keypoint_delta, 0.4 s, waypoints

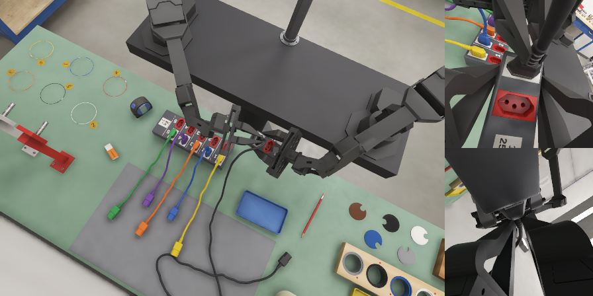R 147 662 261, 96 -6 -29, 26 -28 92, 9. L 156 712 271, -67 51 54, 50 -23 84, 49. Camera 856, 5 94 33, 100 -6 0

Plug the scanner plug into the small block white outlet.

R499499500502497505500500497 L500499500496500497500497505
